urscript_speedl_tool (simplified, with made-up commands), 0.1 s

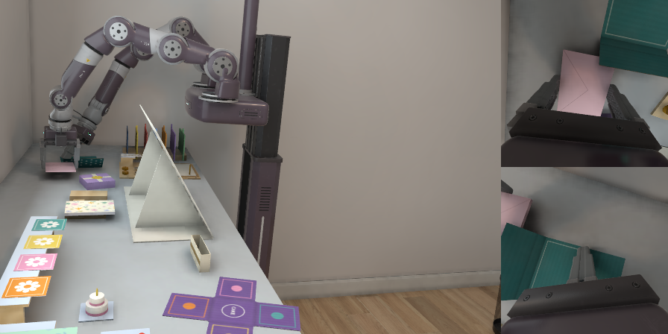R -634 440 1612, -38 80 -46, -77 0 64, 0. L -585 417 1434, -7 99 12, 91 2 42, 87. Base. Camera 1278, 2 25 97, 100 -9 0

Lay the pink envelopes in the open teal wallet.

right: speedl(in_tool([0.000, 0.000, 0.000, 0.00, 0.00, 0.00]), a=5)
right: rq_move(255)
left: speedl(in_tool([-0.034, 0.001, 0.034, 0.00, 0.00, 0.00]), a=5)
left: rq_move(32)
set_base([0.000, 0.000, 0.00])
